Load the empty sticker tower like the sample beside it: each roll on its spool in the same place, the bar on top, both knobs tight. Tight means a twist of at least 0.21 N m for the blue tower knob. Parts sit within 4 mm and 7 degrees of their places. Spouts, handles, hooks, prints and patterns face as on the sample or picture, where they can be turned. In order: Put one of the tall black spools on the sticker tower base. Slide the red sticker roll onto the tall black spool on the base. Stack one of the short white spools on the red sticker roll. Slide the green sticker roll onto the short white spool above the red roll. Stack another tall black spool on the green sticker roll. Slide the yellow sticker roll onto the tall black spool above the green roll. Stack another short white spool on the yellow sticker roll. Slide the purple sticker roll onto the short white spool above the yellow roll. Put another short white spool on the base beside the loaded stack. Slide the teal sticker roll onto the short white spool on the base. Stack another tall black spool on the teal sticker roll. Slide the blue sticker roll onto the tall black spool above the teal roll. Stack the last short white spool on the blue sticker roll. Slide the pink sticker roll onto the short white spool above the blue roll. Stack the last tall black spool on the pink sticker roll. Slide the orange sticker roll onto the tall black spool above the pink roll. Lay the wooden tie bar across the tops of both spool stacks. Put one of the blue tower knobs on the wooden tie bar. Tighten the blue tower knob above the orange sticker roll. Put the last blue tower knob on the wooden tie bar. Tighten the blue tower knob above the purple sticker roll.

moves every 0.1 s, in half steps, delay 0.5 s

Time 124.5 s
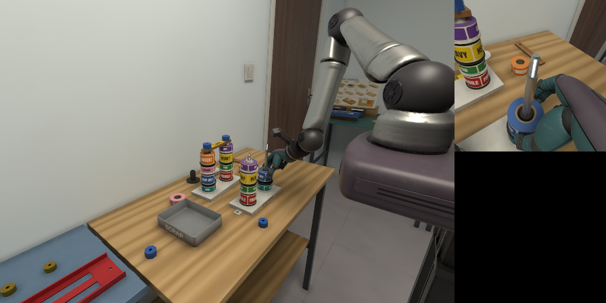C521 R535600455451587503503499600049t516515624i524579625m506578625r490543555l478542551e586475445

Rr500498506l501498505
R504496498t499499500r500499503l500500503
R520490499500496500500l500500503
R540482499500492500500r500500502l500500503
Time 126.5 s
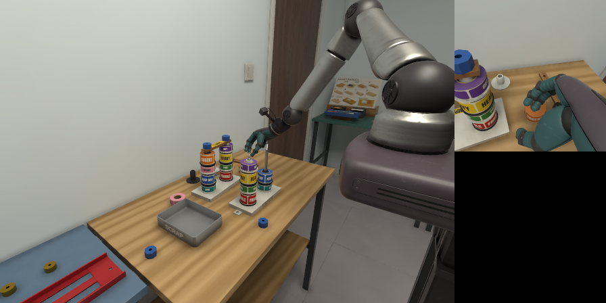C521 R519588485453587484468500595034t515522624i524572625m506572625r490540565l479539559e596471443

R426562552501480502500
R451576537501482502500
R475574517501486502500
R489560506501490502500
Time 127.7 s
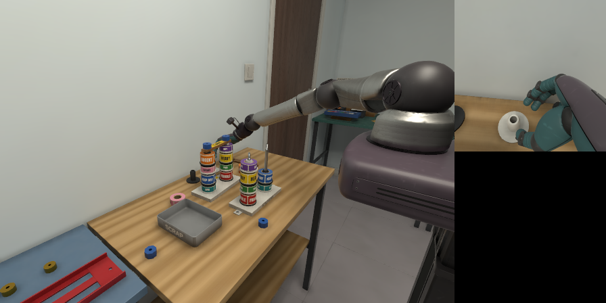C521 R485605510460586469439500580038t515521624i524573626m506573625r490540566l478539559e586525454

R499496498
R498494496
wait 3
R491514491
R480530483t500505500i500494500m500495500
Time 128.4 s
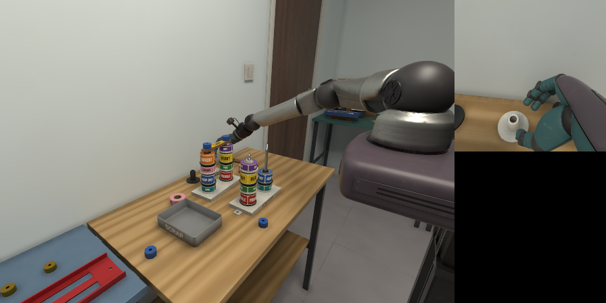C521 R485605510461587470439500579038t515521624i524573626m506573625r490540566l478539559e586525454

R475546477
R478550480t500505500i500494500m500495500
R488542486t500504500i500494500m500495500
R495528494t500504500i500494500m500495500
R498514496t500504500i500494500m500494500
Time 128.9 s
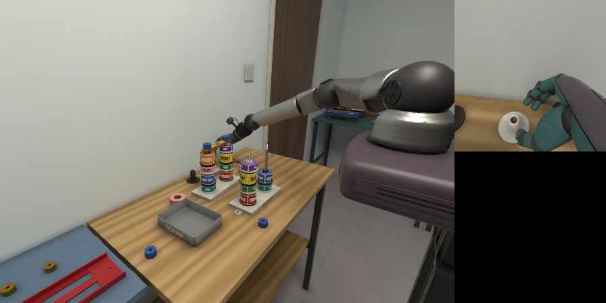C521 R484605510461587470439500579038t515521624i524573626m506573625r490540566l478539559e586525454

Rt500499500m500494500
Rt500501500i500498500m500499500
Rt500507499i499497499m500499499r500500499
Rt501513497i499495498m500497498r500500497l501500498
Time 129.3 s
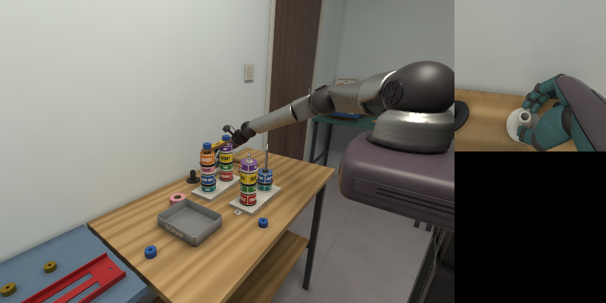C521 R480613507461587469439500579025t515526624i524565626m506567626r490540566l478539559e582530452

R501498497t501515496i499493498m500495498
Rm500494498r500500497l501501497
R504488500500502500500t501514496i498492497m499493497r500500497
R512472505500504500500r500500497l500500498
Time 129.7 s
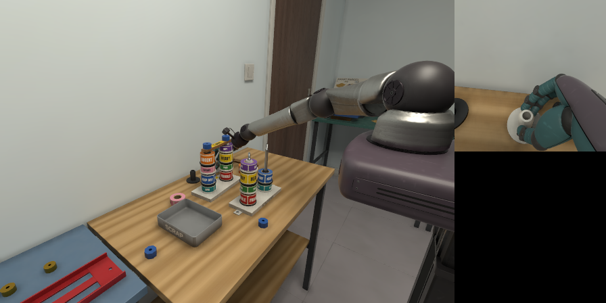C521 R480615507461587470439500579020t515526625i524561626m506562626r490540566l478539559e581532452

R523446513500508500500r500500497l500500498
R535422516500512500500
R546404515500514500500i499492498r500501497l500501498
R559396505500516500500
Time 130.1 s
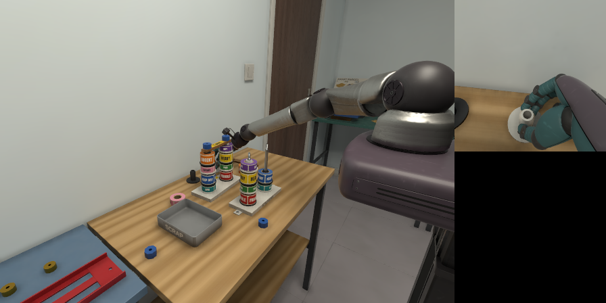C521 R480615506461587470439500579017t515529624i524561626m507563625r490540563l479539557e581532452

R568394492502516499500l500501498
R577398476501516497500r499501498l500501498
R583406459501516497500
R586418444499516498500
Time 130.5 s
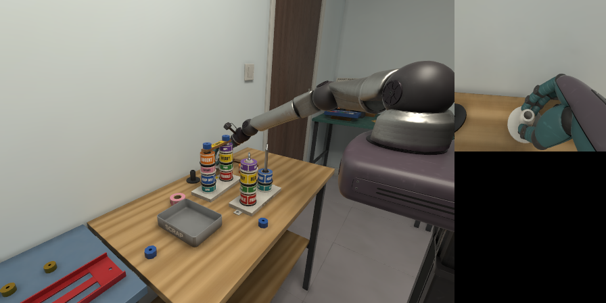C521 R483608508460587471442500582017t515529624i523561625m506562625r490540560l479540554e585524454

R588430432499516498500r500502499
R589440424499516498500
R588446418499516498500
R585450413499516498500
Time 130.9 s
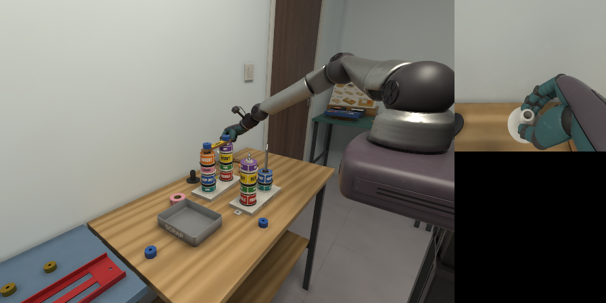C521 R494590508457587476450499587017t515529624i524561626m506562625r490541557l478541552e594501453

R586454410499516498500
R586454410501516497500e506400416
R586456410501516497500e506408411
R584454409499516498500e508416408
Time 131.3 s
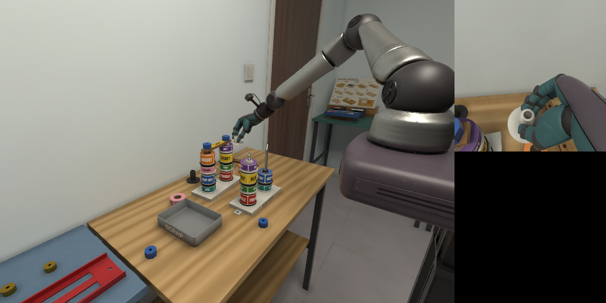C521 R509576498456588481460500592017t515529624i524561626m506562625r490543556l478542551e601475445

R578456403499516498500e510424402
R571456398499516498500e505428396
R543466401499516498500
R502482413499514498500
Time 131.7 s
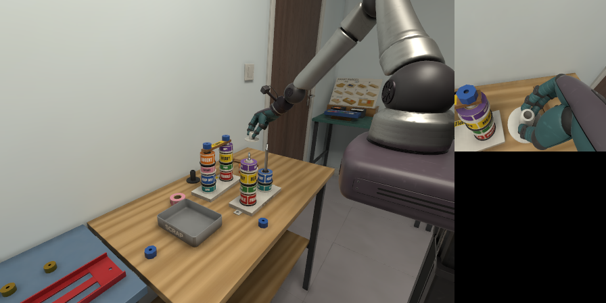C521 R525568483455588486470500595017t515529624i524561626m506562625r490543556l478542551e603456431

R470498437499510498500
R457506464499508498500
R465508484500506500500
R479504495
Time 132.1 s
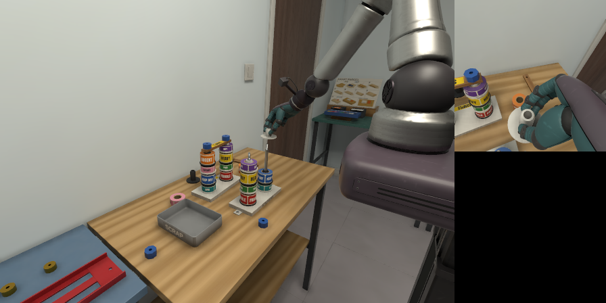C521 R539560467454589491480500598017t515529624i524561626m506562625r490543556l478542551e604441414

hold
hold
hold
hold
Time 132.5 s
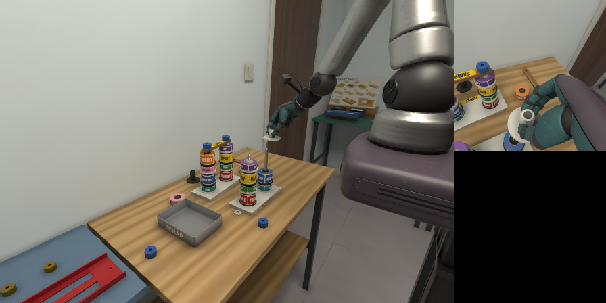C521 R537559455455589494487500599017t515529624i524561626m506562625r490543556l478542551e594435405

hold
R502500499
R502502499
hold
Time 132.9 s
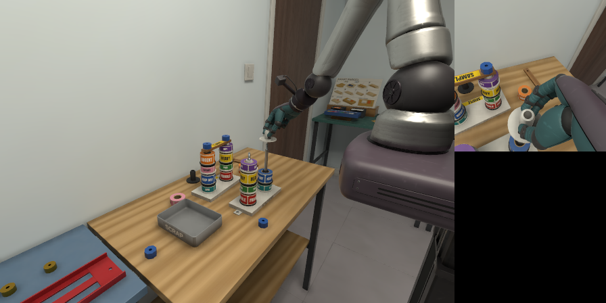C521 R534559455454589495489500599017t515529624i524561626m506562625r490543556l478542551e591435405

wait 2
R501506502501500502500
R501514502502500504500
R502528504
R501538502
R500550500m500494498
R502562499
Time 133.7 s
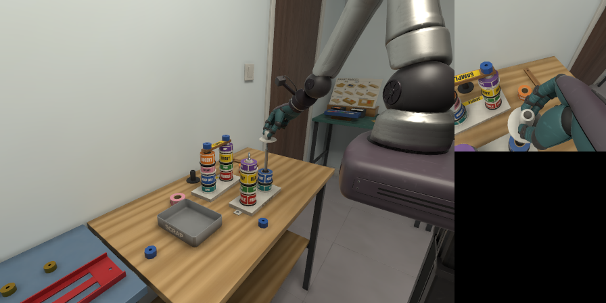C521 R534560455454589495489500599017t515529624i524561626m506562625r490543556l478542551e591435406

R502580499
R504596498
R502596499
R502584499
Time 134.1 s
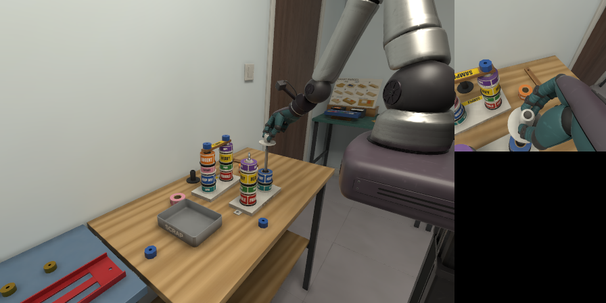C521 R534564455453588495489499599017t515529624i524561626m506562625r490543556l478542551e590438411

R501558497
R503538496t501510497i499494498m500495498
R501520497t500504499i500498499m500499499
R502510499t500499500i500501500m500501500
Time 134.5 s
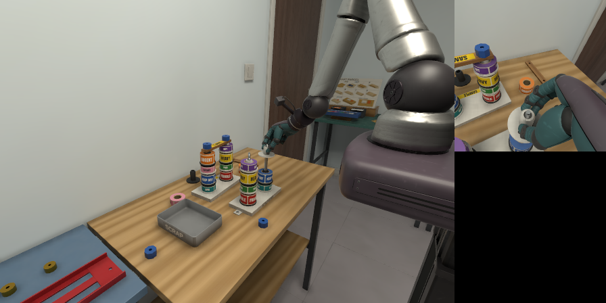C521 R534577455453588495489499599017t515529624i524561626m506562625r490543556l478542551e587449425

Rt500497500i500504500m500503500
Rt500495500i500505500m500505500
Rt500490500i500513500m500510500r500498504l500499501
Rt501494500i500510500l501498505
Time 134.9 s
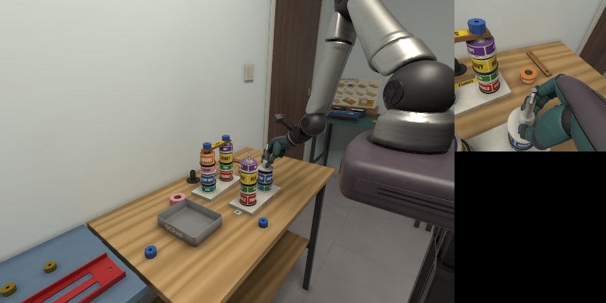C521 R534589455453588495489499599017t515529624i524561626m506562625r490543556l478542551e584460436

Ri500506500m500505500r500498507l500499504
Rr500500504l500499503
R501496497i500499500r500500503l500500502
R501478497501502502500t500501500r500500502
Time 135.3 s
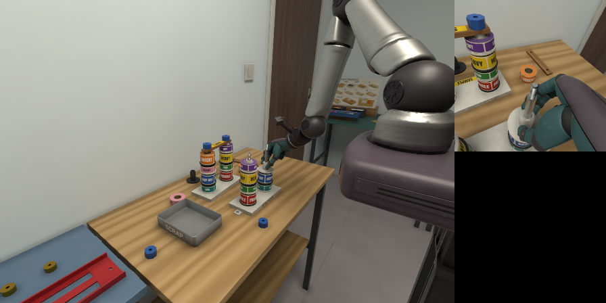C521 R534591455453588495489499599024t514526624i524564626m506566625r490543556l478542551e584462437

R501454497t500495500i500505500m500505500r500500502l501500502
R495424496500506500500t500485500i500515500m500515500r500500502
R487402493500506500500t500486500l500500502
R470390486498508501500r500499501
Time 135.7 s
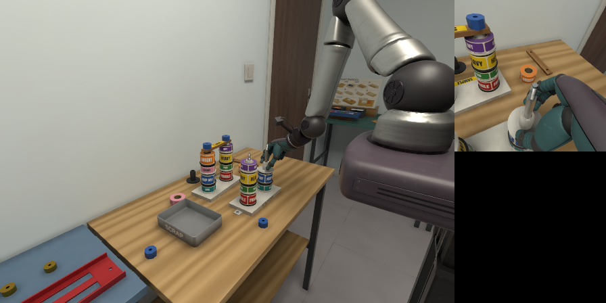C521 R534591455453588495489499599039t515520624i524574626m506574625r490541562l478540555e584462437

R453386479498510501500r500499501
R431396471500510500500
R412410465500510500500l501499501
R396430460501510502500
